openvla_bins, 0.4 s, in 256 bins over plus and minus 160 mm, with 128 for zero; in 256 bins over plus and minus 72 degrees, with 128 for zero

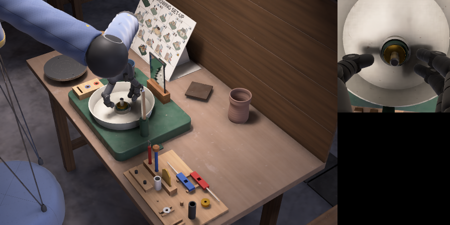R -192 -50 1960, -2 77 63, 81 -36 46, 73, tips 0 -46 172, 15 49 176, -15 49 176. Base. Camera 2106, 0 -76 -65

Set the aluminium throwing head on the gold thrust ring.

128 101 105 128 128 128 251 128 104 128 128 153 129 128 152 129 128 128 128
